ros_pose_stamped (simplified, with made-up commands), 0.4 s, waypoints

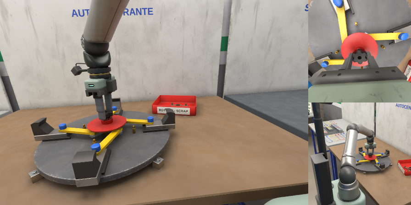R 489 459 108, 0 0 -100, 96 -28 0, 42. Camera -4 332 287, 95 -8 -30, -9 -99 -5
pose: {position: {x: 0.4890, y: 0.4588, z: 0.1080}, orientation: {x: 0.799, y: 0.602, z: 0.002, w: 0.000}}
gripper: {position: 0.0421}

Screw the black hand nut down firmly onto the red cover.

pose: {position: {x: 0.4896, y: 0.4579, z: 0.1084}, orientation: {x: 0.877, y: 0.480, z: 0.001, w: 0.000}}
gripper: {position: 0.0322}
